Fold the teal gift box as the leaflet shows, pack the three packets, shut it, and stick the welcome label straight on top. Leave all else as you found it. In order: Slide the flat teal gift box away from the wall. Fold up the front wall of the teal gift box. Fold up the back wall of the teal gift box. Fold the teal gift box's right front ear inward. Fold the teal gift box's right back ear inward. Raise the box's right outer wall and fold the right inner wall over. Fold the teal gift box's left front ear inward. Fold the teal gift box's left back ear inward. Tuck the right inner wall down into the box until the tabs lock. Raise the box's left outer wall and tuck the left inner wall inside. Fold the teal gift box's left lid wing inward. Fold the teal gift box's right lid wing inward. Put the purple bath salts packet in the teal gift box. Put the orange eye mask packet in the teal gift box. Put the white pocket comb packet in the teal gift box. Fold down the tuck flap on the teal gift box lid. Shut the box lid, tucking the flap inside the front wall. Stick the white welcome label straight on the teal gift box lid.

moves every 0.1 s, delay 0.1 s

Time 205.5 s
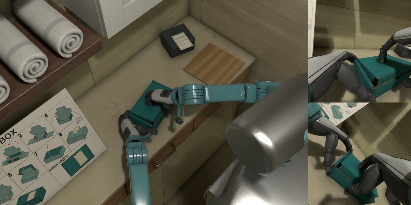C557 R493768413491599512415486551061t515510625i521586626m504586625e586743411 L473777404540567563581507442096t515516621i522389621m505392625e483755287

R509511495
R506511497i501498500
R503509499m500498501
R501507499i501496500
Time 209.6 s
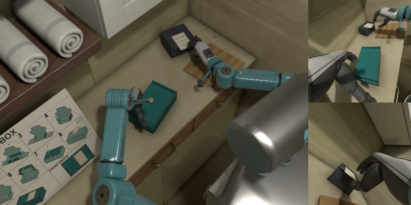C557 R528763481468568566470427562036t515521624i521572625m504573626e621738415 L477755404530595488517482403096t515524616i521383617m504381618e461722316

hold
R500501501501500500500m500499499
R497506505506501503500t500506500i500496500m500494499
R495512510512501506500t500510500m500495500
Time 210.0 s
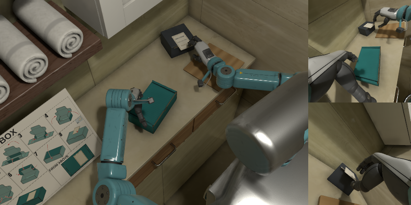C557 R528763481468568566470427561036t515521624i521572625m504572625e621738414 L477755404530595488517482403096t515524616i521383617m504381618e461722316

R493516511515501507500t500504500i500496500
R493515511514501506500t500503500i500496500m500496500
R493510511509500504500t500502500i500496500m500495500
R494504512505500502500i500496500
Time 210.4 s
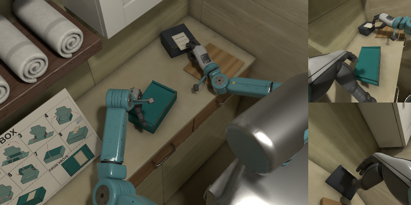C557 R525768486464552578479415547025t515528624i521567625m504567625e613745410 L477755404530595488517482403096t515524616i521383617m504381618e461722316

R494501513i500498500m500499500
R494501512501500500500t501512497i500492498m500496499
R496500508t499500500i500499500m500499500
Rt500508498i500494499m500496499
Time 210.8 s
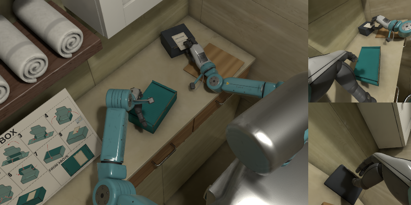C557 R522769491463547580480412543012t516535623i521561624m504562625e606745411 L477755404530595488517482403096t515524616i521383617m504381618e461722316

Rt499495502i500503501m500502501
hold
hold
Rt500504500i500496500m500495500
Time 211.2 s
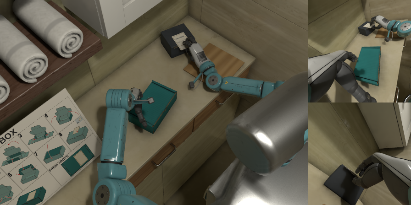C557 R522769492463547580480412543016t515532624i521562625m504563625e606745411 L477755404530595488517482403096t515524616i521383617m504381618e461722316

Rt500506500i500496500
Rt500506500i500495500m500494500
Rt500505500i500496500m500494500
Rt500505500i500496500m500495500
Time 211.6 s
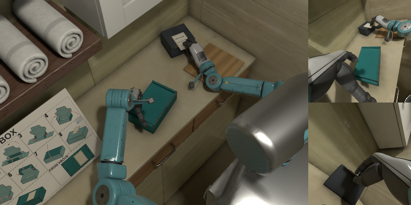C557 R522769492463547580480412543006t515537625i521558625m504557626e606745411 L477755404530595488517482403096t515524616i521383617m504381618e461722316

Rt500505500i500495500m500499499
Rt500500499i500495500m500500499
R500501501t500505498i500498499m500496498
Rt501509496i499495497m500494498
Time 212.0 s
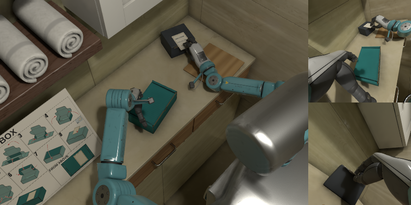C557 R522768492463547580480412543002t515539625i521555626m504556626e606745411 L477755404530595488517482403096t515524616i521383617m504381618e461722316

Rt501515495i499493496m501494498
Ri499492497m501494498
Rt501512496m501493497
R500500501t501510497
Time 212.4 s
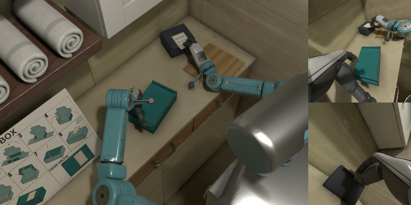C557 R522768492463547580480412543000t515542623i521555625m504555626e606745411 L477755404530595488517482403096t515524616i521383617m504381618e461722316

R500497500i500491497
R501494499
R502492496
R504490492t501510496i499493497m500495498
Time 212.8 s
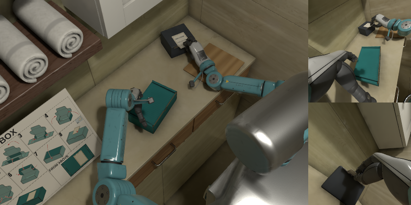C557 R522766491463548580480412543000t516542624i521553625m505553625e607744411 L477755404530594488517482403096t515524616i521383617m504381618e461722316

R505489488
R505483489
R504477490
R500472490e512494504
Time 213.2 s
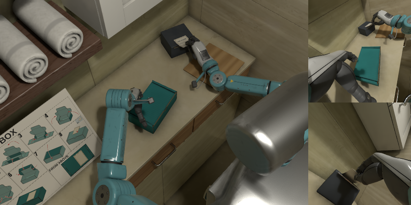C557 R524760487463547580480412543000t515542624i521553625m504553625e612744411 L477755404530595488517482403096t515524616i521383617m504381618e461722316

R497473491e506494505
R496483495
hold
hold
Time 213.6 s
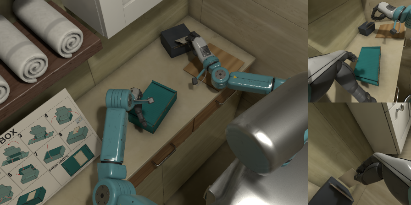C557 R523752484463548580480412543000t515542624i521553625m504553625e615742412 L477755404530595488517482403096t515524616i521383617m504381618e461722316

R500500500
hold
R496500490500497500500 L499499501t500494503i500506504m500506504
R489501472501492501500 L499499504t500489506i500512507m500512507
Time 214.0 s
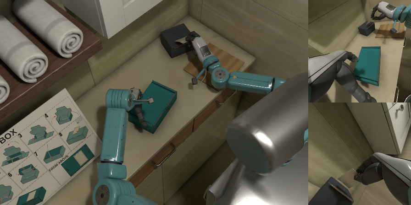C557 R523752484463547580480412543000t515542624i521553625m504553625e615742412 L477755404530595488517482403096t515524616i521383617m504381618e461722316

R483502458501488501500 L499499505500499500500t500489506i500513507m500513506
R481502454501487501500e507503494 L498499505i500507503m500511503
R480502454501487501500e505503495 L498499505500499500500i500505502m500505501
R480502455501487501500e504504494 L498500506500499500500t500496502i500503501m500503501
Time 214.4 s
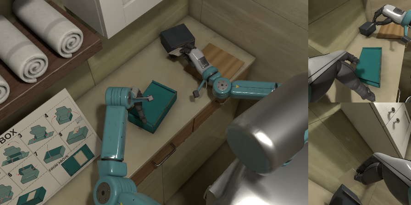C557 R515752464448546572474411537000t515542624i521553625m504553625e618744409 L476755406531594488518482403096t515512623i521395624m505396625e462721318

R481502455501486501500e502505494 L499500506500499500500
R481502455501486501500e501504494 L499501505500499500500
R480502455501487501500e498505494 L499501503500499501500t501497501i500503501m500502500
R479503455501487501500e495506494 Lt501499500i501500500m499500500
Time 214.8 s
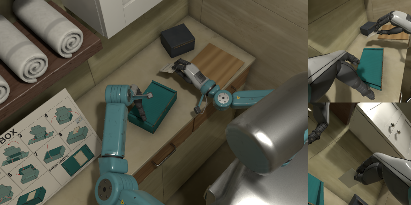C557 R508753447436544563469410531000t515542624i521553625m504553625e619745407 L475755408531594489519482404096t515510624i521398625m505397626e463721319

R479505458501487501500e493506495
R479506464501488501500 Li500499500
R481507470501490501500
R483507475501491501500
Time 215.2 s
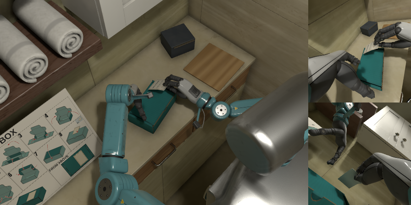C557 R499755429425542551465409524000t515542624i521553625m504553625e616748404 L475755408530595489520482404095t516508624i521399626m504398626e463720319

R488505483501494501500
R494502492500497500500
hold
hold
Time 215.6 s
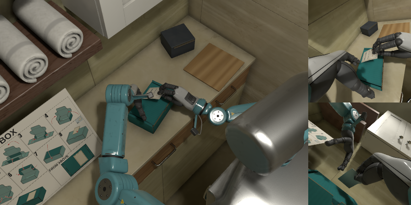C557 R494757423421541546464409521000t515542624i521553625m504553625e613750403 L475755408530595489520482404096t516509624i521398625m504398626e463720319

hold
hold
R499507501500502500500 L512505512500501500500
R497514501499505499500 L524510523
R500517499498504497500 L527513525500502500500
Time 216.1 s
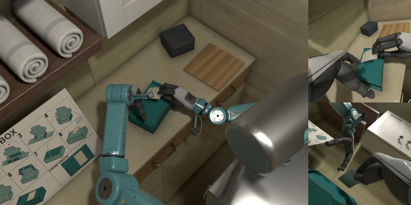C557 R494758423422541547464409521000t515542624i521553625m504553625e612750402 L477756410530595489520482404096t516509624i521398625m504398626e464720321

R504515498497502495500t500510497m500497499 L520514519
R505514497496500494500 L512514512
R503513498496500494500 L506514506
R501508499 L502514502
